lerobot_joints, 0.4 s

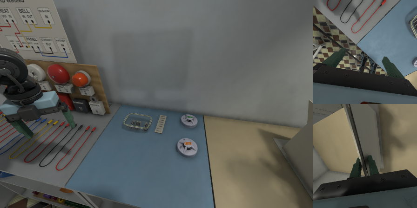R joints 145 85 -121 98 -107 102 -159, 388 -617 230, -8 -36 -93, 18 91 -37, 20. L joints 107 63 -71 110 -85 106 -112, 439 343 261, -1 0 -100, 36 -93 -1, 110. Torso joints 463. Base. Camera 164 0 574, 79 0 -61, 0 -100 0
{"right_j1.pos": 144.8, "right_j2.pos": 84.6, "right_j3.pos": -121.4, "right_j4.pos": 98.5, "right_j5.pos": -106.6, "right_j6.pos": 102.4, "right_j7.pos": -158.8, "right_grip.pos": 18, "left_j1.pos": 106.7, "left_j2.pos": 63.5, "left_j3.pos": -71.3, "left_j4.pos": 110.0, "left_j5.pos": -85.2, "left_j6.pos": 106.2, "left_j7.pos": -112.0, "left_grip.pos": 100, "t1.pos": 463.2, "forward.pos": 0.0, "left.pos": 0.0, "turn_left.pos": 0.0}

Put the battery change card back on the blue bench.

{"right_j1.pos": 146.0, "right_j2.pos": 84.0, "right_j3.pos": -119.4, "right_j4.pos": 97.9, "right_j5.pos": -105.9, "right_j6.pos": 105.3, "right_j7.pos": -159.7, "right_grip.pos": 0, "left_j1.pos": 106.7, "left_j2.pos": 63.6, "left_j3.pos": -71.3, "left_j4.pos": 110.0, "left_j5.pos": -85.2, "left_j6.pos": 106.2, "left_j7.pos": -112.1, "left_grip.pos": 100, "t1.pos": 463.3, "forward.pos": 0.0, "left.pos": 0.1, "turn_left.pos": 0.0}
